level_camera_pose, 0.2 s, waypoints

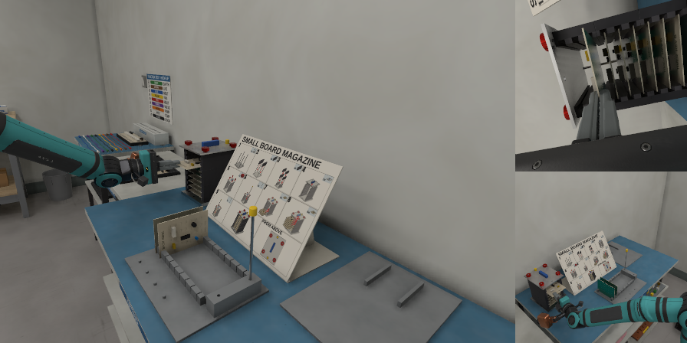R -278 320 1001, 86 0 52, 0 100 0, 1. Base. Camera 463, 1 32 95, 100 -4 0
R430580500586500552500600500001 B500500500

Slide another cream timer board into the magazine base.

R439580508586500552500600500000
